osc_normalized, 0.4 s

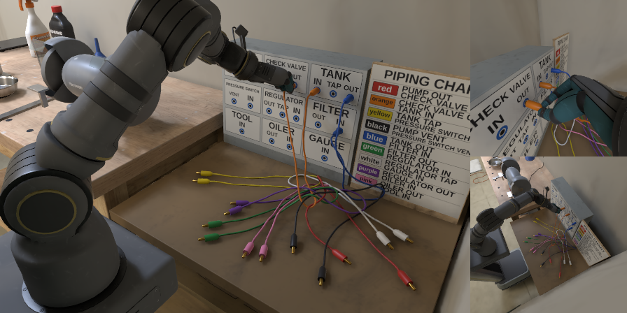R 635 -32 235, 73 0 -68, 1 -100 1, 0, tips 12 30 104, 14 45 105, 6 37 57. Base. Camera -119 -434 550, 69 51 -51, 59 -81 -1

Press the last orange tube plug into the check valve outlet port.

[0.048, -0.004, -0.001, -0.001, 0.003, 0.009, 1.00, 0.000, -0.006, 0.000, -0.001, 0.009, 0.003, 0.000, 0.000, 0.009, -0.002, 0.000, 0.000]
